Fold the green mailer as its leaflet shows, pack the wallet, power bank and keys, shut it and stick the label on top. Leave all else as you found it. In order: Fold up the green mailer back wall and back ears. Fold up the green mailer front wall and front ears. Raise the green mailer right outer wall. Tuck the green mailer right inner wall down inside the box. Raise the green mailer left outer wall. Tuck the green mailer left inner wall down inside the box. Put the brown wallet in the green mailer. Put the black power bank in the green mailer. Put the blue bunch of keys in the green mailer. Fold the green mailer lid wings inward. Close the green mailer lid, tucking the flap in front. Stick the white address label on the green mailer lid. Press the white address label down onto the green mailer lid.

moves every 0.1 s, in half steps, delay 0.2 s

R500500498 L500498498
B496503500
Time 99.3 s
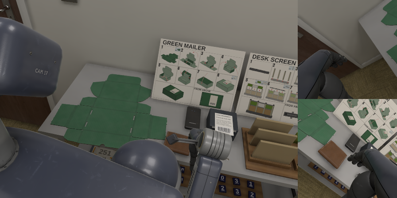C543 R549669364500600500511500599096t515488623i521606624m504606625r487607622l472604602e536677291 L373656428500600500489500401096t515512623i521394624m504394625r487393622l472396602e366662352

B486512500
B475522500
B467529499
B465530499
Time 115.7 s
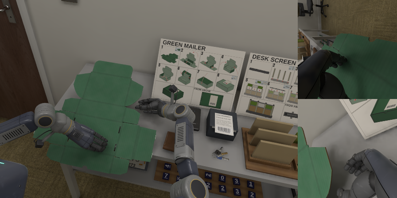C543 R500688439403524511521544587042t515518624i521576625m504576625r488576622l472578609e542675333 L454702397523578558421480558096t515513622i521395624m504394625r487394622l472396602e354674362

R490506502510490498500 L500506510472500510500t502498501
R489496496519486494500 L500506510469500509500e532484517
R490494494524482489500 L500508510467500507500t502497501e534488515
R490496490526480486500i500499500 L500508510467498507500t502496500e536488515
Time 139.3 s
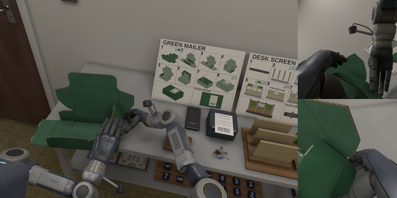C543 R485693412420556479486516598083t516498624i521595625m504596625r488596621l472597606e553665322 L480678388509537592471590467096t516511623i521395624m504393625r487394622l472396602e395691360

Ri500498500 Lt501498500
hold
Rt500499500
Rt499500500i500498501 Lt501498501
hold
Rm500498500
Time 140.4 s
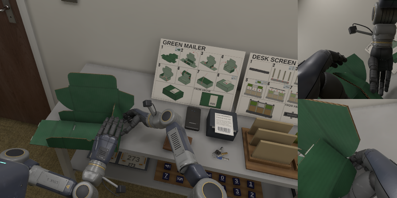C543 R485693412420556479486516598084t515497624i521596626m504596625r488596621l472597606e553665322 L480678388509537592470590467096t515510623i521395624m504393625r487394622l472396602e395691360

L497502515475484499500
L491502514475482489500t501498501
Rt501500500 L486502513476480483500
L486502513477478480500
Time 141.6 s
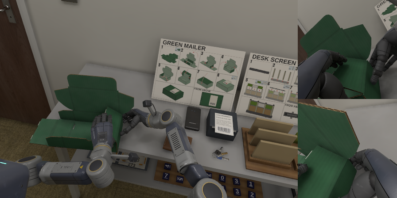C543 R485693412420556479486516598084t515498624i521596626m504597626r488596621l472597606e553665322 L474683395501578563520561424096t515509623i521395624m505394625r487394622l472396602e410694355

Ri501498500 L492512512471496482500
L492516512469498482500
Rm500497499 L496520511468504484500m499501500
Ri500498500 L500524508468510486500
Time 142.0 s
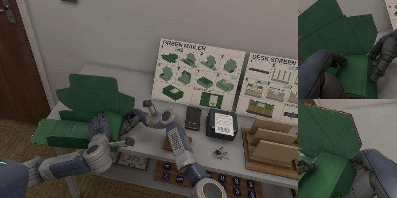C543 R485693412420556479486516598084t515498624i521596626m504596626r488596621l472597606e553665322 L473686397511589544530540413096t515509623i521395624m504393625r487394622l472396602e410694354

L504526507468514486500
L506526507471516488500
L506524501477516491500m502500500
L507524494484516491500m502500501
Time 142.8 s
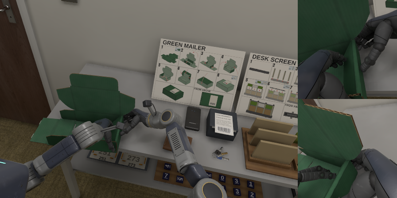C543 R485693412420556479486516598082t515498624i521595625m504595625r488596621l472597606e553665322 L476696397529595510517505402096t516510623i521393623m504394626r487394622l472396602e407698352

R510500508500526498500t501501500i500501500e514482479 L503510485490518484500t499499500
R510500510500528500500m499501500e513476483 L504506483491512486500i501505501
R510500510500528500500m499502500 L504506481493510487500i501505502
R508500508500528500500 L502504483496510491500i501507502
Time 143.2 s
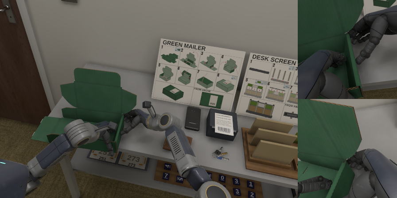C543 R487693414418556494503516599084t513496624i521595625m505594626r488596621l472597606e555662318 L477698393541591497504495400096t515512623i521393623m504394626r487394622l472396602e402703349

R503500505502528498500t503504501 L505502487497508495500i501507502
R500500500503526495500 L506502490498506498500i501508502
R498498498503516495500t504506502 L506502490500506500500i502510503
Rt505506502 L505502493500504500500i502511503
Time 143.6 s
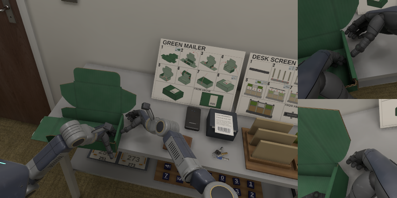C543 R489693416419558510523515596087t512494623i521596625m504596626r488596621l472597606e558654314 L478698391545589493499493400096t515512623i520397624m504394626r488392621l472396602e401705348

R494500501500502500500t506507502 Li502512503
Rt506508502 Li503510502
Rt507509502 Li503510502
Li503510502
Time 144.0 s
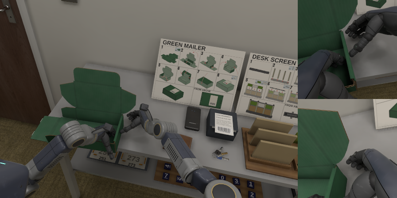C543 R489693416420558512525515596087t512494624i521596625m504596626r488596621l472597606e558652314 L478698391545589494499493400096t515512623i519399625m504394626r488393622l472396602e401705348

Rt508509501
R496500499500506500500t508509501 L503504495495504495500i504509502
R498498498500510500500t509506501i500503500m500503500r500503500l500502499 L503506497492504490500
R504492501500514498500 L505506495492504492500
R511486504499514496500r500502500 Lt501500500r498501501
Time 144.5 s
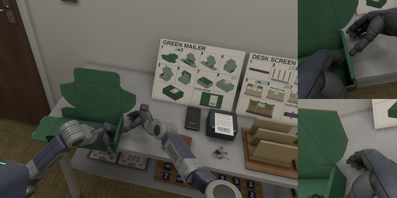C543 R490693416420558514527515595083t513498624i521596625m504596626r488597622l472597606e558652314 L478698391547588492499492400096t515512623i520400625m504394626r488393621l472396602e401706347

R509488502500510498500t509502501e498478500
Rt508500501e503514495 Lt500500499r497502501
Re504540499 Lt500501499e492500502
R496496501t505496500i500501500m500501500r500501500l500501499e502550500 Lt499502499i503507502e494498501
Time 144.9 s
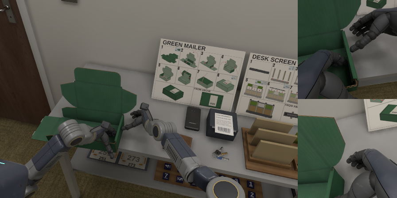C543 R492692417422559519534514593084t517500625i521599625m504599626r488599622l472599605e558646313 L478698391549587491499491400096t516512623i521402626m504394626r489393621l472396602e401706347

R498486502502506500500t505493499i500502500m500503500r500503500l500502499e500532500 Lt499502499r496502501e498500498
R503474505502512500500t505493499m500502500e500498500 Lr496502501
R501470506502516498500t505490498i500504500m500504500r500504500l500502499e498464502
R494472510499516496500t504493498i500502500m500502500r500502500 L503508495r495503501
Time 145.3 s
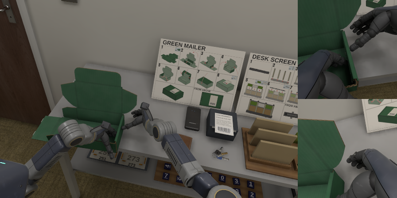C543 R493690417423559522536513592089t517497625i521600625m504600626r488601622l472600604e559654311 L478698391549587491498491400096t515515621i521402626m504394626r489393621l472396602e400706347

R488482509497516495500t499493498i500504499m500505500r500505500l500504498 Li503505501
R485492507497516495500t495497499 L501508496496502499500
R486502503499514496500t495499499 Li504504501r494502501
R490512500499514496500t496501500 Li504503500
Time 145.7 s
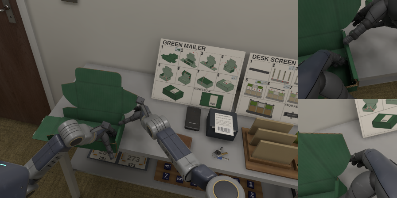C543 R492686419427562530547513587096t520487623i521604625m504604626r488606622l472603603e558645313 L479698391549587491498491400096t515516620i521403627m504394626r489393621l472396602e400706348

R494518499500510498500e495494513
R496524499 Li504502500r493503501
R498528498 Li503505502
R498530498t497501500
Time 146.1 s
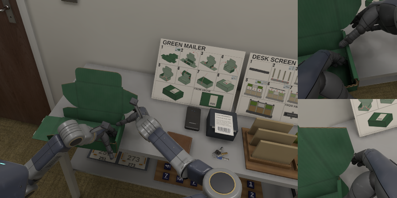C543 R490688420431563536554512583096t517487623i521604625m504606626r488607622l472605602e556641316 L479698390549587491497491400096t515516621i522403626m504394626r488393621l472396602e400706347

R500530500t493503501 Li501504501
R500534500t489504501 Li501501500
R500536500499500496500t488506502e499522506 Li501499499
R498538500t482510503e501522504 Li501498499
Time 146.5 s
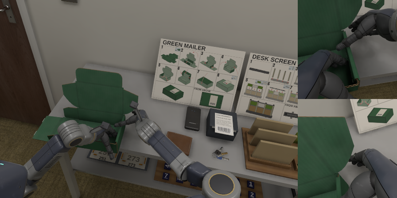C543 R490692420430562535554514583096t528481620i521604625m504606626r488607622l472605602e556645317 L479698390549587491497492400096t515516621i522404627m504394626r487393621l472396602e400706347

R498540500t478512503e499530506 Lt500498502i501498499
R496544501t475514504e499538506 Lt500497502r495504502
R496546501t471516504e503544503
R496550499t467517504e504546501 Li501500500r496505502
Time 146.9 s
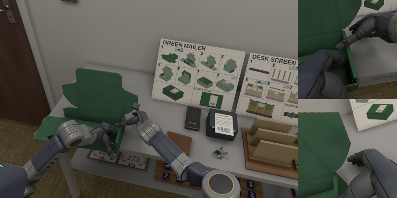C543 R491694420429562534554516583096t534480619i521604625m504606626r488607622l472605602e556644317 L479698390549587491497492400096t515514622i522402626m504394626r487392621l472396602e400706347

R494552499t464519504 Lr496506502
Rt462521504 Li500502500r497506501
Rt460522505 Li500502501
Rt460522504 Li500503501r497507502
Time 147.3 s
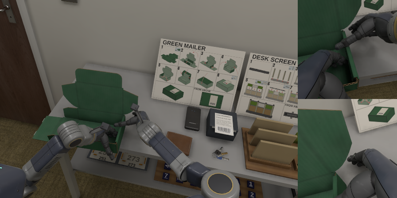C543 R491694420431563535553511584096t538481619i521604625m504606626r488607622l472605602e555644318 L479698390549586491497492400096t515513623i522401626m504394626r486391622l472396602e400706347

Li500503501r498507502
Li500504501r498507502
R493554495t459524504 Lr498508502
R493556495t459524504
R493560495t458524504 Li500502500r498508502
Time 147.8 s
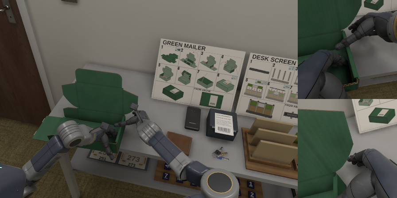C543 R491694420432564534552511584096t537480619i521604625m504606626r488607622l472605602e555643318 L479698390550586491497492400096t515513623i521404627m504394626r487392621l472396602e400706347

Rt457523503
Li499501500
Rt457525503 Li499501501r499508502
Rt456525503
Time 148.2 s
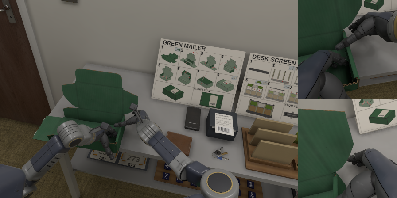C543 R491694420432565535552509585096t536480619i521604625m504606626r488607622l472605602e555643318 L479698390550586491497492400096t515513623i521406627m504394626r487393621l472396602e400706347

Li501492498
Li501490497
Li501490497
hold
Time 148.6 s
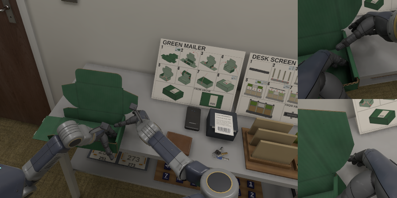C543 R491694420432565535552509585096t535479619i521604625m504606626r488607622l472605602e555643318 L479698390550586491497491400096t515513623i521403627m504394626r487393621l472396602e400706347

Lr499508502
hold
hold
Rt458526503
Rt458527504
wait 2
Rt458528504
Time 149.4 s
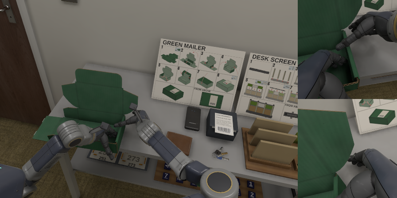C543 R491694420432565535552509585096t535479619i521604625m504606626r488607622l472605602e555643318 L479698390550586491497491400096t515512623i521397625m504394626r487394622l472396602e400706347

R493560495
Rt456528504 Lr499507502
Rt455527504
Lr499506502
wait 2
Lr499505502
Rt455529505
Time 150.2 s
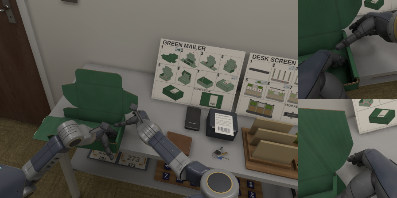C543 R491695420432565535552510585096t539479618i521604625m504606626r488607622l472605602e555643318 L479698390549586491497491400096t515512623i521396625m504394626r488394622l472396602e400706347

hold
Rt455529505 Lr499505501
Lr499504501
R489542496 L499512496
R483518496 L494514483
R479496496e499512504 L494514481r498505501
R481482498t465524501e498498502 Lr497507501
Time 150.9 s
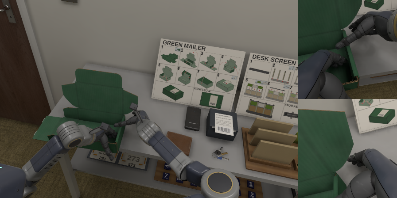C543 R490693420431564534553511584096t532482621i521604625m504606626r488607622l472605602e555643318 L478698389549586491497491400096t515512623i521396625m504394626r489392622l472396602e400707347

R488468501e500496500 Lr496508502
R500456500t486512498e503494493 Lr495509502
R523454493507502494500t494506499e510500479 L492504502501506504500
R545458482502500491500t498500499i500502499e519506463 L486492511508518507500r495508503
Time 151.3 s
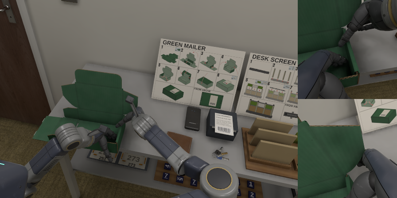C543 R487686420431564534555515582087t497504623i521604625m504606626r488607622l472605602e554639318 L478698388550586491496492400096t515513623i521396625m505394626r490392621l472396602e399708346

R554474468497498488500t503496500e523518454 L481480514512518508500r495506502
R546488455497494488500t515486501e521512448 L479472509512508508500t500497501i500501500m499502499r499501500l500502501
R526496443497488488500t518485501i500503499 L472468502511508502500t500498501i500499500r501497499l500501501
R508494435499478486500t514488500 L462462502513518493500t500496502i500499500m500500499r502497499l501500500
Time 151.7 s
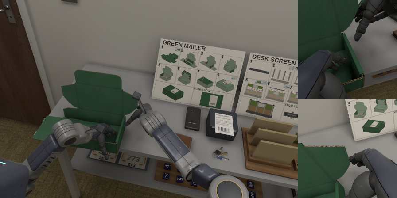C543 R497680413435569533555512583089t500500623i521602625m504606626r488607622l472605602e559641308 L474695390544590493487499401096t515512623i521397625m504394626r485400623l472396603e397706348

R488492437499470484500t508494499 L449460509516526488500t500495501i500498499m500500501r502499499l500502501
R474490444499468486500 L441458513519528486500t500497501m500502501r501499499l500501500
R463490461501468485500e501500496 L438456516517530484500t500497501i500501500m500502500r501503499l500503502
R458492476503468485500e497496513 L436458516513532485500t500489502i500505502m500504500r500505500l500504502
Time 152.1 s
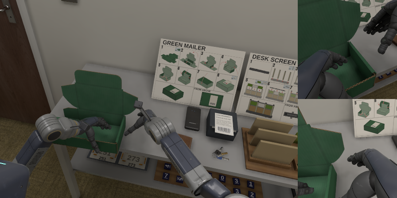C543 R497679401438575522541508591096t514488623i521605625m504606626r488607622l472605602e561641300 L466687391548588495473510404096t515507624i521397625m504395625r487398622l472398604e392707348

R455494489503468485500 L434464518513532483500t500496500i500506501r500504500l500500501
R455494500503470485500 L435474520512530481500i500505500m500505500r500503500l500501501
R456496504503470485500 L436480518510528479500t500502499m500504500r500503500l500501501
R458498505503468485500 L436486518506530480500t500499499i500502499m500504500r500504500l500504502
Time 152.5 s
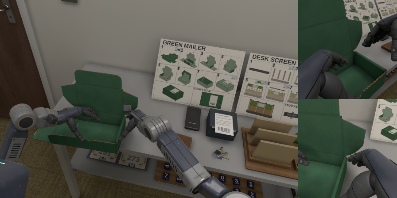C543 R488677397444582508517502599096t515488623i521605625m504606626r488607622l472605602e560641304 L451678396558581492452526416085t515501625i521404626m504400626r487402622l472400605e381709346

R462498504503468485500 L436494518501528484500t500497500i500504500m500505500r500505500
R464500504502468483500t500502501i500499501m500498500r500497500l500498501e483500545 L438502516493524487500t500497500i500505500r500504500l500504502
R466502501502468483500e481494543 L441510511485516495500t500496500i500505500m500505500r500505500l501504502
R467502501502466483500t500504501m500500499r500499500l499500500 L443516512479506505500t500496500i500504500m500505500r500504500l501504502
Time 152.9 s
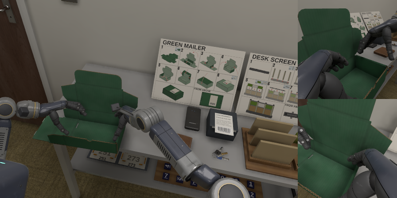C543 R481677397452588498495500600096t515488623i521605625m504606626r488607622l472605602e558642311 L439676399565574482441534427080t515500625i521407625m504405625r487407621l472404606e376709345

R469502501505466485500t500504501i500498501m500501500r500497500l500498501 L445518518473496510500t500496500i500505500m500505500r500505500l500504501
R469504501505468485500t500509502i500494501m500499500r500495500l500496502 L442518525472488510500t500496500i500505500m500505500r500504500l500504501
R472504502505468485500t500504500i500495500m500495500r500496500l500498501 L444516535473480510500t500496500i500505500m500505500r500505500l500505501
R474504504507466484500r500496500l500499501 L448512544477474509500t500496500i500504500m500505500r500504500l500502500
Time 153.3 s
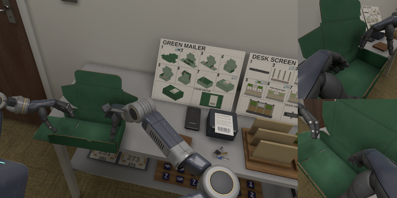C543 R474678398465593490470499595096t515492624i521603625m504606625r488603622l472602603e554642320 L427679402563571468439519423069t515496625i521413625m504411625r488412621l473411609e372706348

R479504505509468486500t500500499i500498500m500495500r500496500l500497502e480504531 L457510556482470510500t500496500i500505500m500505500r500505500l499500499
R481504506509468486500i500498500m500495500r500496500l500496502e480500529 L467506566484468510500t500496500i500504500m500505500r500504500l499498498
R483508508511468485500i500496500m500495500r500495500l500497501e480506529 L481504572488466509500t500496500i500504500m500505500r500504500l499502498
R485514507512468487500t499501499m500495500r500497500l500497501e481512527 L493506573492466510500t500496500m500504500
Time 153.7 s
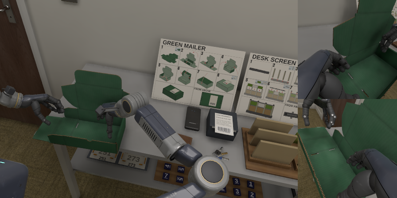C543 R469679399479597488448499585087t516497626i521597625m504600625r488598622l472599605e550643327 L417682413564570469455502411059t515491625i521418625m504417625r488418621l473418611e368702351

R491512504508476490500t499504500i500498500m500498500l500498501 L503506553496474509500t500496500i500502500
Rt500514501i500493501m500496500 L505502521t500496500i500503500r500501500
Rt500501500i500499500m500499500 L503500503t501486498i500508499m500504499
Rt500499500i500501500 Lt500496500i500502500m500501500
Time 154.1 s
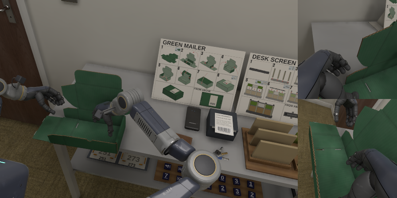C543 R467682401489599491432499573080t515499624i521593625m504595625r488594622l472596607e546644332 L415683427566572478474494404050t515486625i521421625m504422626r488421621l473420609e367697355

Lt499500500i500499500m500501500r500502500l500501500
R498522498502494498500 L506508507499494506500t499505500
R494554501505484493500 L514522519501484512500t500501500i501500500m500501500r500501500l500502500e502498502
R496578501507484492500 L521536514504482518500t500496500i500502500r500502500l500502500
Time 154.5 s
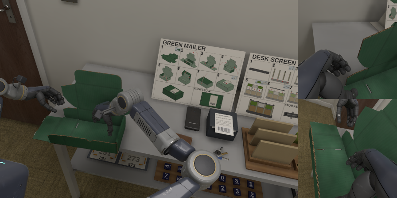C543 R467682400490599491431499573077t515501625i521593626m504593625r488594622l473595607e546644332 L415683427566572478475494403043t515481624i521424625m504423625r488422622l473420609e367697355

R500584500e499542504 L521546491507488521500t501491499i500505499m500502499
R502568498502498500500e502534500 L516536478511492520500t500497500i500502500m500501500
R502542498 L508516480516494517500t500503500i500499500
R500524498500500500500 L499504476518496515500
